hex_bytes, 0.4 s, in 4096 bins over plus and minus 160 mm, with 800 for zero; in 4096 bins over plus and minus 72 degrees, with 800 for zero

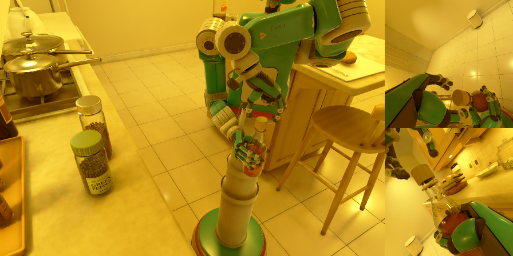R 166 381 431, 80 3 -60, -60 -6 -80, 26, tips 10 15 81, 13 57 84, 2 44 83, -8 50 80, -19 60 72. L 150 283 439, 0 100 0, -98 0 20, 40, tips 10 -6 82, 15 -56 83, 4 -56 83, -7 -26 43, -14 -26 39. Camera 463, 1 59 81, 100 -2 0

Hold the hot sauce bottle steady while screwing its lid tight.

8017FC802800800800D2F8008008008008008008008008007FF7D27F98008008007FE7FF8968008008005F7800800800800800800800800800800800800800800800
